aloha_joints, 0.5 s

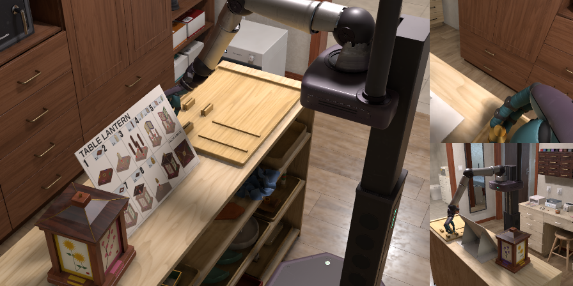R joints 3 89 -9 61 -83 -39 85, 664 55 918, -12 41 -90, 96 28 0, 15, tips 15 30 124, 24 59 126, 6 61 125, -10 41 57, -22 41 52. Torso joints 978. Base. Camera -349 1528 2148, 39 -70 -60, -87 -49 0
[0.056, 1.555, -0.151, 1.066, -1.442, -0.685, 1.484, 0.16, 0.015, 0.030, 0.124, 0.024, 0.059, 0.126, 0.006, 0.061, 0.125, -0.010, 0.041, 0.057, -0.022, 0.041, 0.052, 0.978, 0.000, 0.000, 0.000]

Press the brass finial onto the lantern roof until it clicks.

[0.043, 1.430, -0.164, 1.179, -1.459, -0.698, 1.506, 0.00, 0.019, 0.056, 0.114, 0.021, 0.045, 0.120, 0.006, 0.049, 0.120, -0.010, 0.044, 0.055, -0.021, 0.042, 0.051, 0.979, 0.000, 0.000, 0.000]
